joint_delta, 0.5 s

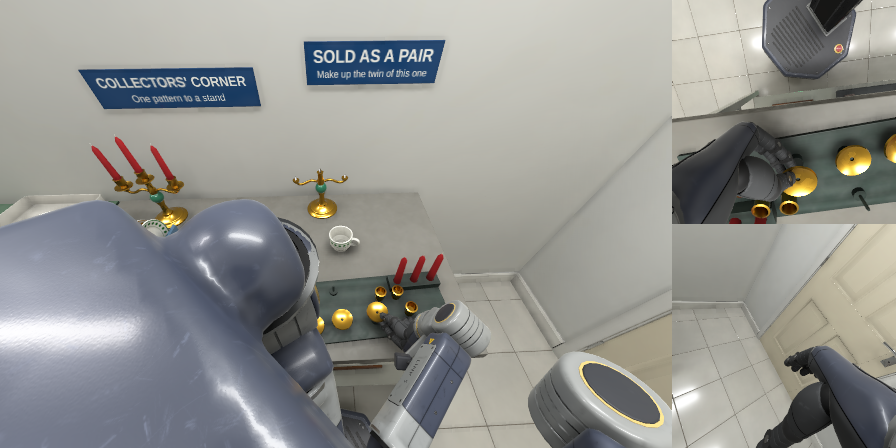R joints -26 72 86 123 -39 -103 -86, 398 -340 192, 0 0 -100, 100 0 0, 96, tips 15 -12 123, 21 106 124, 4 106 125, -13 107 122, -28 104 102. L joints -94 45 98 105 -68 -89 -104, 323 201 54, 1 88 -48, 1 48 88, 0, tips 15 -40 124, 24 -53 125, 6 -53 125, -10 -42 56, -22 -42 51. Torso joints 622. Base. Head 55 46. Camera 79 65 664, 39 57 -72, 82 -57 0

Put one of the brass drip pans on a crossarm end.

R500501498500498499500500 L457463590626567510350501t501491497i499504498m500505498r499498500l500500500 T499 B500500500
